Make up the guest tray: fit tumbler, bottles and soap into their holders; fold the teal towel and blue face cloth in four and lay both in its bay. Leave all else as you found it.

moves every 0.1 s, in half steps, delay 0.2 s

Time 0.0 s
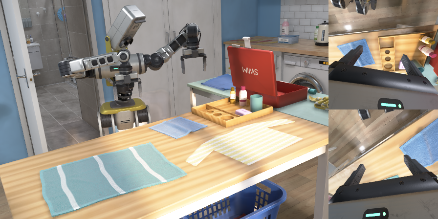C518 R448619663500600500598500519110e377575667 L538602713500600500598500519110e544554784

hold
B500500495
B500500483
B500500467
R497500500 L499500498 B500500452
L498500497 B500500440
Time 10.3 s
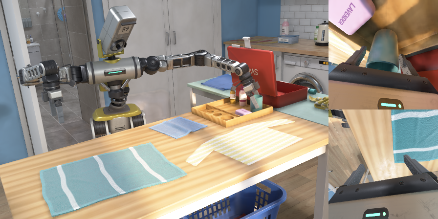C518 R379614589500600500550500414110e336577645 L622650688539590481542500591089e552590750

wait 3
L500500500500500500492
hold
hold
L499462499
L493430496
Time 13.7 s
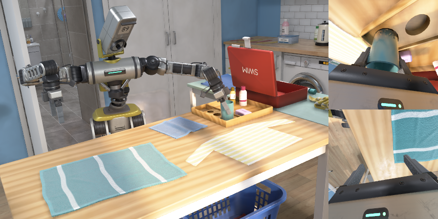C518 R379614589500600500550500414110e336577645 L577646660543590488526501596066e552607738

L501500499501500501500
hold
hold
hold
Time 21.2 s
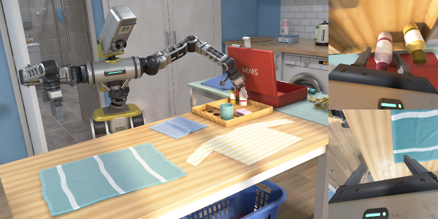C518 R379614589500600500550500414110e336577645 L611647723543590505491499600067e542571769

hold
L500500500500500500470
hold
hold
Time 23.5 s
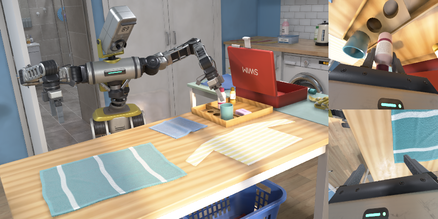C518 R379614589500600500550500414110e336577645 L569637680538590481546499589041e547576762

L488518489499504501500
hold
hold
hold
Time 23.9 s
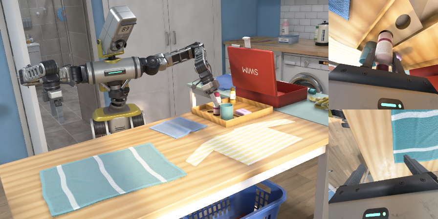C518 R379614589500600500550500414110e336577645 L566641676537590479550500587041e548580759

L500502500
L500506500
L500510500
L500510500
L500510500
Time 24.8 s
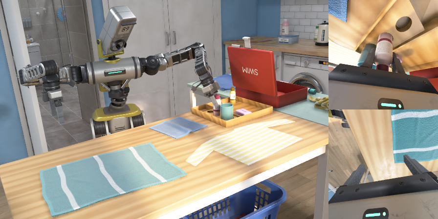C518 R379614589500600500550500414110e336577645 L565645676537590479550500587041e549580758

L500510500
L500510500
L500510500
L499508499
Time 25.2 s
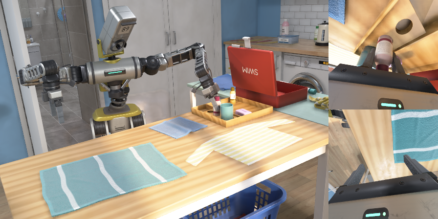C518 R379614589500600500550500414110e336577645 L566647676537590479550499587041e549581758

hold
L500504500500500500500
hold
hold
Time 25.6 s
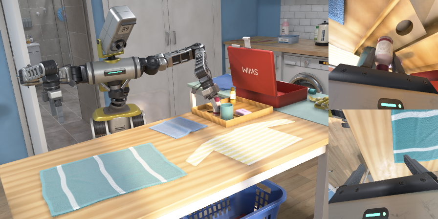C518 R379614589500600500550500414110e336577645 L566647676538590479550499587041e549581758

L500500500
hold
hold
hold
L500500500500500500518
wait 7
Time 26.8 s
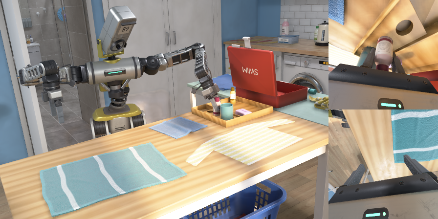C518 R379614589500600500550500414110e336577645 L566647676538590479550499587060e549581758

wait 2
L486470506
L472438515
L467418527
L473418538
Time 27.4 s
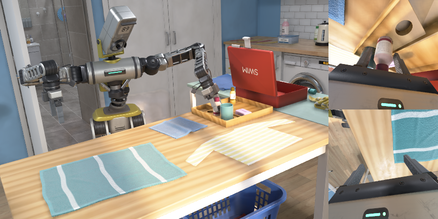C518 R379614589500600500550500414110e336577645 L563641678538590479550499587059e548578760

L498440558501494501500
L526466578501490501500
L546490589500488500500
L553502590500488500500
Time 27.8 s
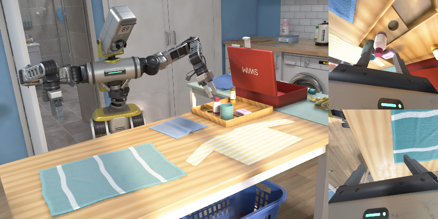C518 R379614589500600500550500414110e336577645 L562628690538590481546499589059e539568772

L555506588500488500500
L555506588500488500500
L555508588500486500500
L555508588500486500500
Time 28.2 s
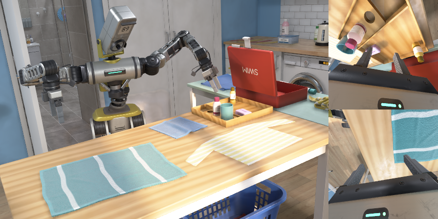C518 R379614589500600500550500414110e336577645 L574628709540590484539500592059e527562784

L555506588501488499500e469508531
L554506586501488499497e476510526
L545506572500490500497
L535504557500492500500
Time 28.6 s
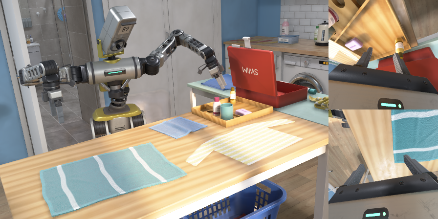C518 R379614589500600500550500414110e336577645 L584630726541590487531499595057e520563790

L518502533
L509500514
hold
hold
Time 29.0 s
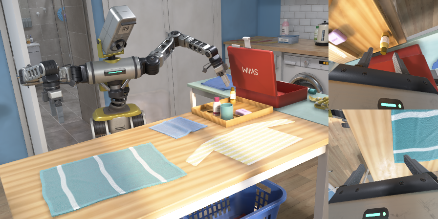C518 R379614589500600500550500414110e336577645 L590631736542590489526500596056e518564792

L500500500
hold
L503506500
L513528495
L524554492
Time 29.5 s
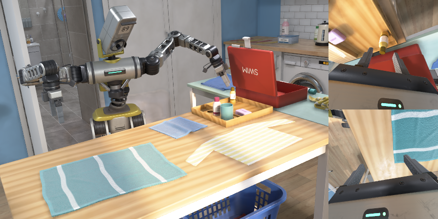C518 R379614589500600500550500414110e336577645 L591631736542590489526499596056e518564792

L531572490
L534572493
L525552493
L515530495
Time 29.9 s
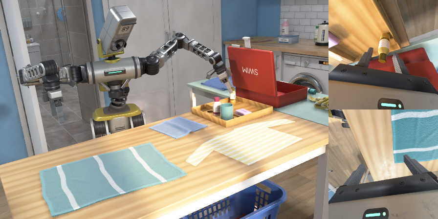C518 R379614589500600500550500414110e336577645 L597646734542590489526499596056e526568788

L507512498
hold
hold
L497500500500500500470
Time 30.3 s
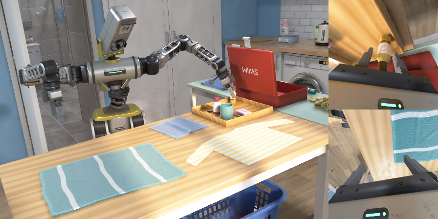C518 R379614589500600500550500414110e336577645 L599649734542590489526499596056e529570786

hold
L500500500
hold
hold
L500500500500500500495
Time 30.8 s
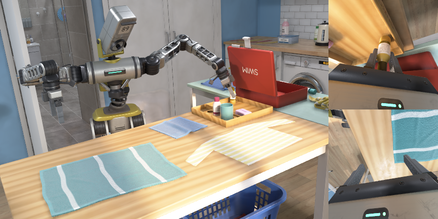C518 R379614589500600500550500414110e336577645 L599649734542590489526499597031e529570786

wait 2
L496466496
L488434486
L464444462500504500500
L444472437500512500500
L432492423500514500500
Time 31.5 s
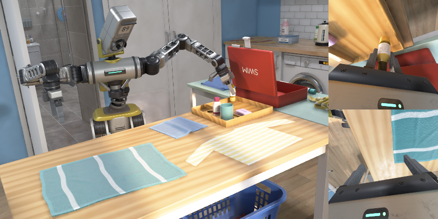C518 R379614589500600500550500414110e336577645 L595639730542590489527500596031e526567787

L429498424500514500500e514506488
L428500422500514500500e521510484
L430500422499514501500
L430502422500512503500
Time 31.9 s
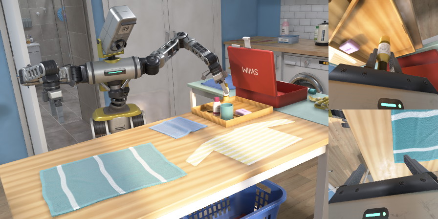C518 R379614589500600500550500414110e336577645 L580638714541590485537499593031e529567785

L429502424500512500500
L429502424500514500500
L433504428500514500500
L453516448500510500500
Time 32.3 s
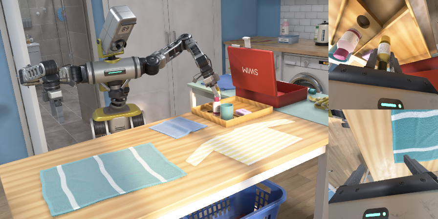C518 R379614589500600500550500414110e336577645 L565638697539590481546499589031e537570777

L475524471
L490518491
hold
L500500500
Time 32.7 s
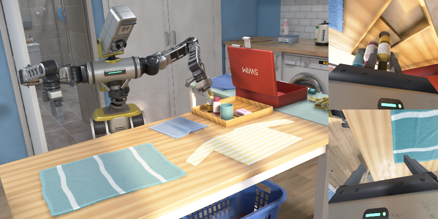C518 R379614589500600500550500414110e336577645 L558642689538590479550499587031e542574770

hold
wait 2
L500502500
L503506500
L503510500
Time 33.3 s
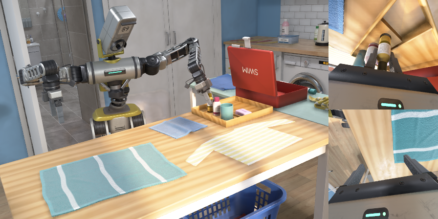C518 R379614589500600500550500414110e336577645 L558642689538590479550499587031e542574770

L501510499
L500510500
L500512500
L500512500
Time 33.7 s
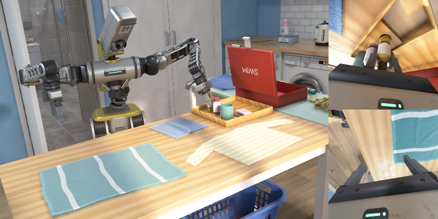C518 R379614589500600500550500414110e336577645 L558645689538590479550499587031e543574770

L500510500
L500510500
L499512501
L499512501
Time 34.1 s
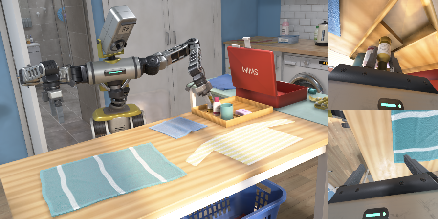C518 R379614589500600500550500414110e336577645 L558647689538590479550499587031e543575769

L500510500
L500508500
hold
hold
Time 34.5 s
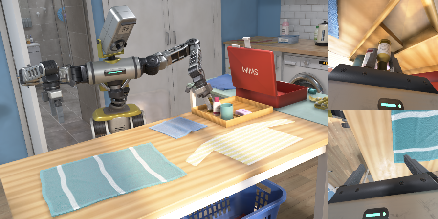C518 R379614589500600500550500414110e336577645 L558649689538590479550499587031e543575769

L500500500500500500500
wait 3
L501502499500500500518
hold
hold
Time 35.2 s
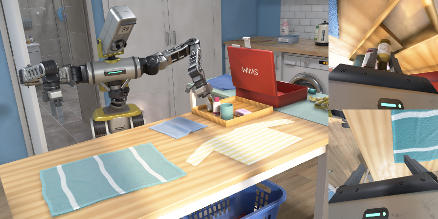C518 R379614589500600500550500414110e336577645 L558649689538590479550499587033e543575769

hold
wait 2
L483466509
L471432517501500501500
L470410521
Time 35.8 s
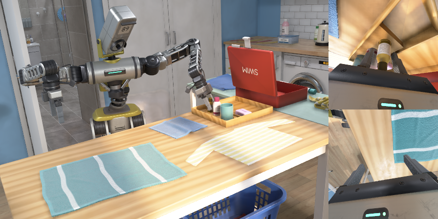C518 R379614589500600500550500414110e336577645 L558649689538590479550499587049e542574770

L479410516501504501507
L517434502509516508500
L558464488518530516506
L585488475521538519500
